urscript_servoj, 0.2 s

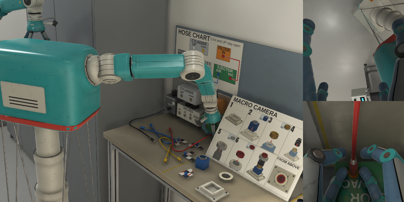R joints 58 89 -100 81 96 -34 -6, 407 -653 62, 23 -15 -96, 96 21 20, 31, tips 0 -23 123, 22 0 123, 0 22 123, -22 0 123. L joints 99 62 -46 133 -50 102 11, 239 179 428, 0 0 -100, 0 -100 0, 126, tips 0 73 123, 73 0 123, 0 -73 123, -73 0 123. Torso joints 557. Camera -1181 -843 835, 88 28 -37, 32 -95 3
servoj([1.0166, 1.5619, -1.7392, 1.4062, 1.6706, -0.6019, -0.1069]) # right
rq_move(193) # right
set_thumb([0.000, -0.023, 0.123]) # right
set_index([0.022, 0.000, 0.123]) # right
set_middle([0.000, 0.022, 0.123]) # right
set_ring([-0.022, 0.000, 0.123]) # right
servoj([1.7309, 1.0887, -0.7964, 2.3235, -0.8751, 1.7817, 0.1963]) # left
rq_move(0) # left
set_thumb([0.000, 0.073, 0.123]) # left
set_index([0.073, 0.000, 0.123]) # left
set_middle([0.000, -0.073, 0.123]) # left
set_ring([-0.073, 0.000, 0.123]) # left
set_torso([0.557])

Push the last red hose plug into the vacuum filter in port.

servoj([1.0251, 1.5810, -1.7381, 1.4312, 1.6583, -0.6100, -0.0944]) # right
rq_move(187) # right
set_thumb([0.000, -0.024, 0.123]) # right
set_index([0.023, 0.000, 0.123]) # right
set_middle([0.000, 0.024, 0.123]) # right
set_ring([-0.024, 0.000, 0.123]) # right
